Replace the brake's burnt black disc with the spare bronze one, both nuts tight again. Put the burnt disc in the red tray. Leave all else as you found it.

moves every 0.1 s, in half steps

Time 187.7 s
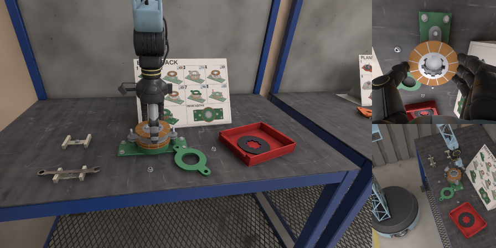C530 R476591403500600502482498598115t500428676i530562678m500567678r470559678e476416354

R500506500
R500508500
R500508500
R500508500
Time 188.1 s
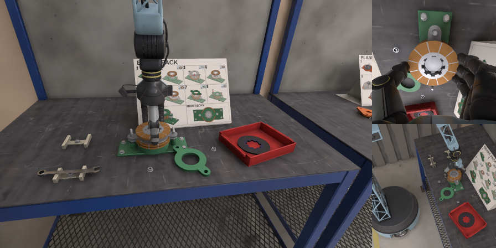C530 R477593403500600502482498598115t500428676i530562678m500567678r470559678e476418355

R499508498
R499508498
R499508498
R500498500
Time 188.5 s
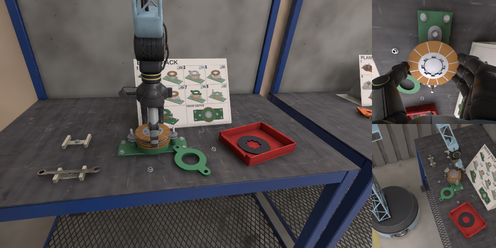C530 R476595403500600502482498598115t500428676i530562678m500567678r470559678e476420355

hold
R502490499
hold
hold
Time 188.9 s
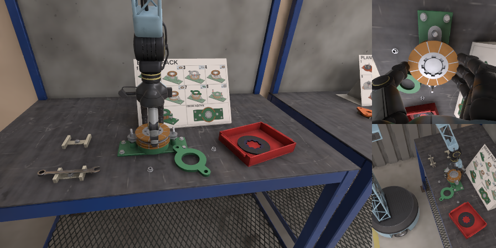C530 R476595403500600502482498598115t500428676i530562678m500567678r470559678e476419355

hold
R502488499
R502480499
R502482499
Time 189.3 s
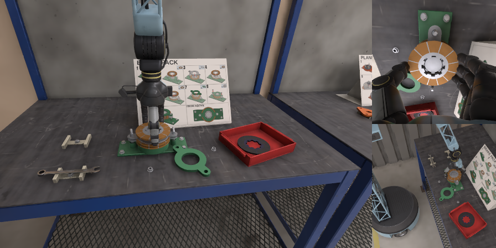C530 R477593403500600502482498598115t500428676i530562678m500567678r470559678e476418355

hold
hold
hold
hold
